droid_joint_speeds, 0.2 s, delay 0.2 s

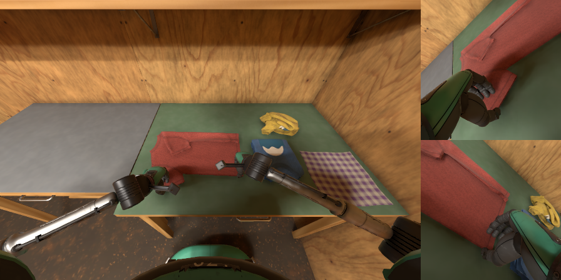R joints 27 43 -55 120 11 -77 64, 425 -119 824, 0 0 -100, 100 -4 0, 31, tips 15 24 124, 21 70 125, 4 70 125, -13 70 122, -28 72 109. L joints 7 59 -42 134 9 -70 64, 357 181 822, 0 0 -100, -100 0 0, 31, tips 15 -24 124, 21 -70 126, 4 -70 125, -12 -70 122, -28 -72 109. Torso joints 295. Base. Head 0 43. Camera 115 0 1350, 68 0 -73, 0 -100 0

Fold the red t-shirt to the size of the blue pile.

[-0.01, -0.01, -0.01, -0.03, -0.02, 0.03, 0.01, 0.68, 0.000, 0.000, 0.000, 0.000, 0.000, 0.000, 0.000, 0.000, 0.000, 0.000, 0.000, 0.000, 0.000, 0.000, 0.000, -0.01, -0.02, -0.01, -0.03, -0.03, 0.02, 0.00, 0.68, 0.000, 0.000, 0.000, 0.000, 0.000, 0.000, 0.000, 0.000, 0.000, 0.000, 0.000, 0.000, 0.000, 0.000, 0.000, 0.000, 0.000, 0.000, 0.00, 0.00, 0.00]
